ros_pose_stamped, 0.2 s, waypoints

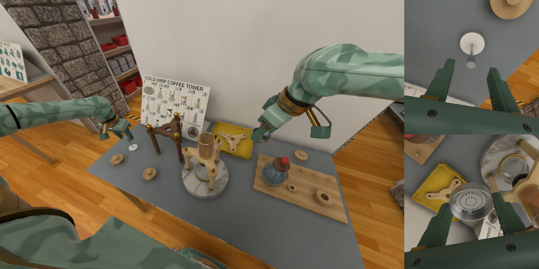R 490 -31 1053, 14 22 -96, -85 52 -1, 56. L 433 553 858, 18 5 -98, -24 97 1, 45. Base. Head 22 46. Camera 151 30 1349, 64 26 -72, 37 -93 0
right_pose: {position: {x: 0.4897, y: -0.0314, z: 1.0534}, orientation: {x: -0.483, y: 0.865, z: 0.063, w: 0.118}}
right_gripper: {position: 0.0559}
left_pose: {position: {x: 0.4326, y: 0.5533, z: 0.8577}, orientation: {x: -0.119, y: 0.989, z: 0.016, w: 0.091}}
left_gripper: {position: 0.0453}
base: {forward: 0.0000, left: 0.0000, turn_left: 0.000}
head: {pan: 0.384, tilt: 0.804}

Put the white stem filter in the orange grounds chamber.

right_pose: {position: {x: 0.4895, y: -0.0313, z: 1.0535}, orientation: {x: -0.483, y: 0.865, z: 0.063, w: 0.119}}
right_gripper: {position: 0.0443}
left_pose: {position: {x: 0.4374, y: 0.5528, z: 0.8486}, orientation: {x: -0.119, y: 0.989, z: 0.016, w: 0.091}}
base: {forward: 0.0003, left: -0.0002, turn_left: 0.000}
